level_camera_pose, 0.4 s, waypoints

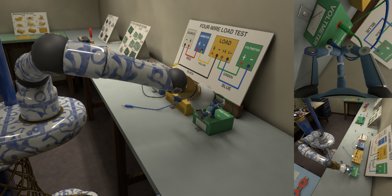R 249 366 714, 68 56 47, 47 -83 30, 6, tips 0 -15 129, 8 -5 135, -7 -5 135. Base. Camera 474, 0 43 91, 100 0 0
R562592428568556547547417530006t500500500i500500500m500500500 B500500500

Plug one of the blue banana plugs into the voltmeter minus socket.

R562592428565560546551420533018t500507495i474495477m526494477
